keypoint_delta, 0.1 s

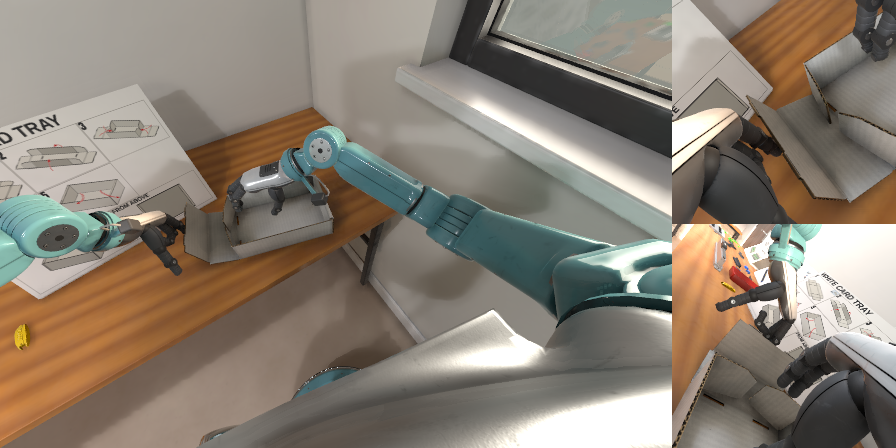R -179 431 344, -33 95 -1, -94 -33 -6, 62, tips 15 9 124, 21 86 125, 4 86 126. L -338 468 258, 34 93 -14, 22 -23 -95, 67, tips 15 10 124, 16 -102 125, 6 -43 75. Base. Camera 527, 0 82 57, 100 0 0

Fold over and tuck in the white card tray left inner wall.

R530499519532499503519515493t500498500i500501500m500501500 L500500500499501504501499496t500500500i500500500m500500500 B500500500
